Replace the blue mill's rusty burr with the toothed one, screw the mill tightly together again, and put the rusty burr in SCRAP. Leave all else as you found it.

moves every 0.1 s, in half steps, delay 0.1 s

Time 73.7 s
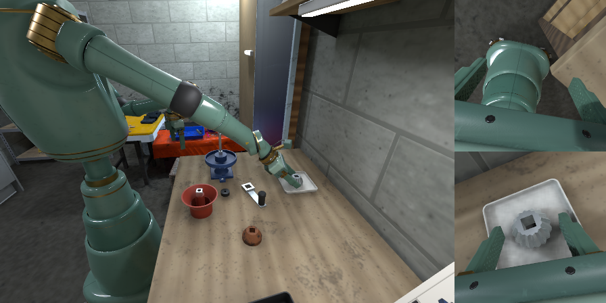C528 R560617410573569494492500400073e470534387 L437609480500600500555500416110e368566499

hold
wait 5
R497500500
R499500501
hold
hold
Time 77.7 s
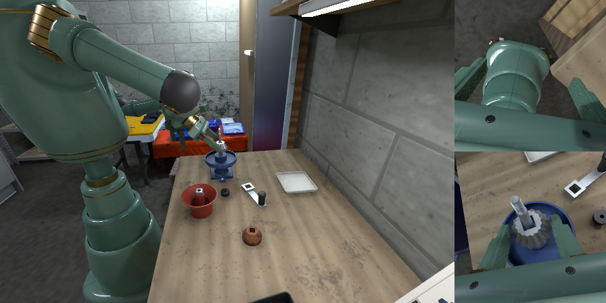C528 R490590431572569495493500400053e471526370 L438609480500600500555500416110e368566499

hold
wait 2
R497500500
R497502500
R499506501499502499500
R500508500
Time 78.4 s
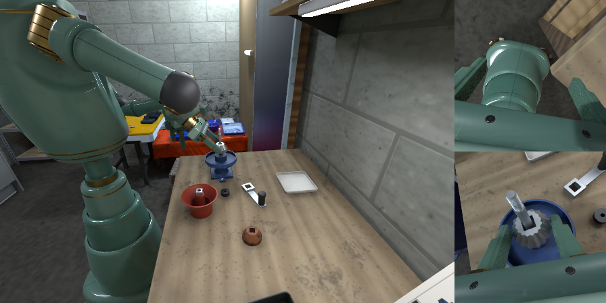C528 R490592431572569494492500400053e471526370 L437609480500600500555500416110e368566499

R500508500
R499510499
R499510499
R497510500
R497506500
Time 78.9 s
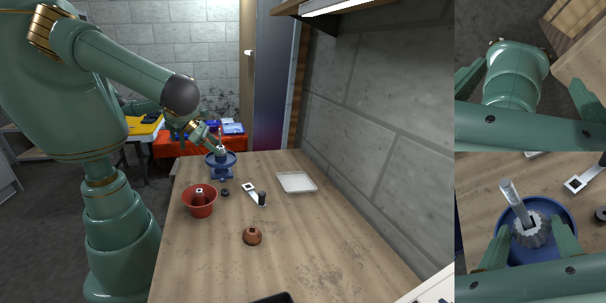C528 R490595431572569494492500400053e471528371 L438609480500600500555500416110e368566499

hold
hold
R500498500500500500516
hold
hold
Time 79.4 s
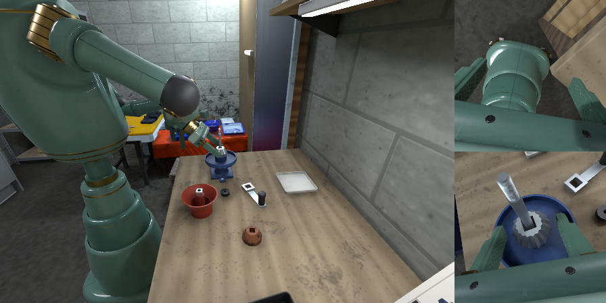C528 R490595431572569494492500400069e471528371 L437609480500600500555500416110e368566499

hold
R497498500
R492480501
R483458501e505486497
R477448501
R477448499500500503470
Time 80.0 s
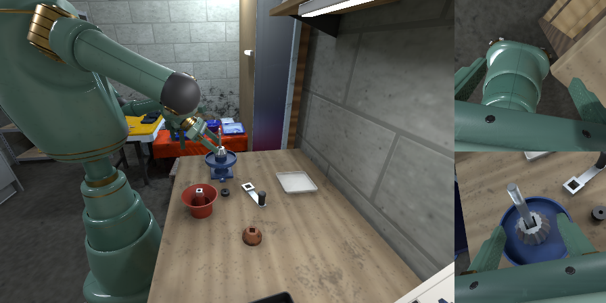C528 R487588431572569494492500400069e471526370 L437609480500600500555500416110e368566499

R481464486501498511500
R482486466501498523500
R483506434502498534500
R482516409502496540500
R479518394504496544500
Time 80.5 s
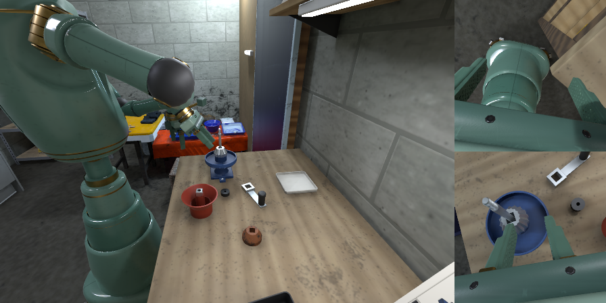C528 R482585418554584497494500400039e468515353 L438609480500600500555500416110e368566499

R479516388504496546500
R477512387502496547500
R477508387502496547500
R479502394503498542500
R481500406502498537500
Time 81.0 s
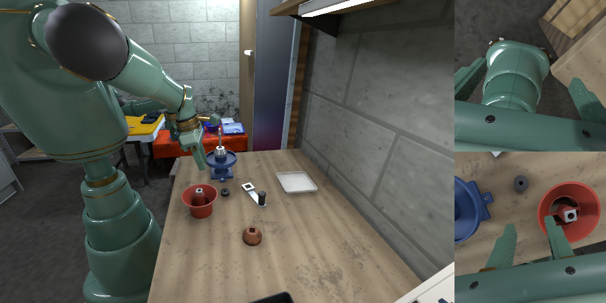C528 R476588388515599500498500400039e448498327 L437609480500600500555500416110e368566499

R484508433500500527500
R490514460500500518500
R495510482499500510500
R498502496499500504500
hold
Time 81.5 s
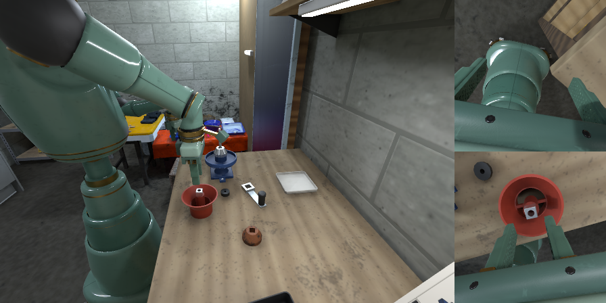C528 R474590378500600500498500400039e444495324 L437609480500600500555500416110e368566499

R500498500
R500502500
R503518497500498500500
R505534497
R504542498499498499500
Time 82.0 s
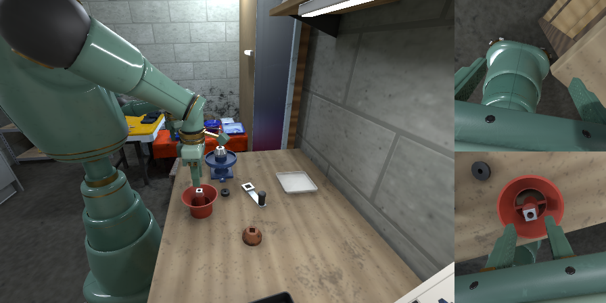C528 R475594377500600500499500400039e446497326 L437609480500600500555500416110e368566499

R500544500
R500536500
R499528499
R499516499
R500504500
